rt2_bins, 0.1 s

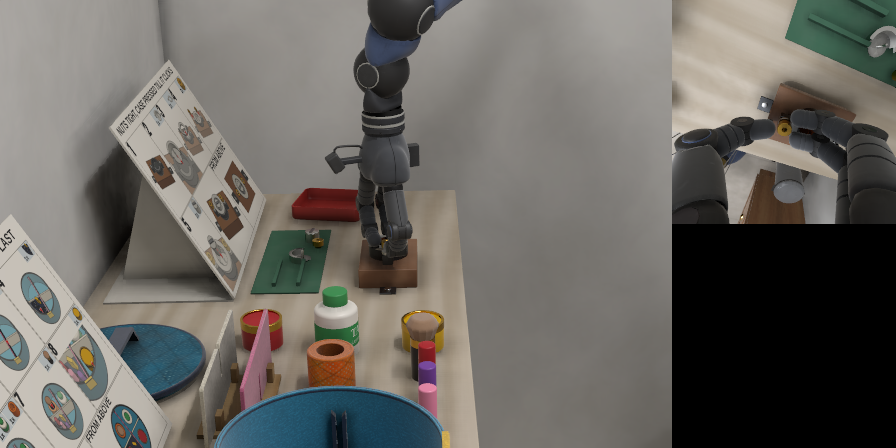R 718 -287 854, 0 0 -100, 40 -92 0, 17, tips 0 -22 158, 15 17 160, -15 17 160. Base. Camera 496 1182 1459, 19 -92 -36, -98 -18 -5

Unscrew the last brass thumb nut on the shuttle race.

0 129 129 129 129 128 91 229 128 128 128 128 128 128 128 127 128 128 128 128
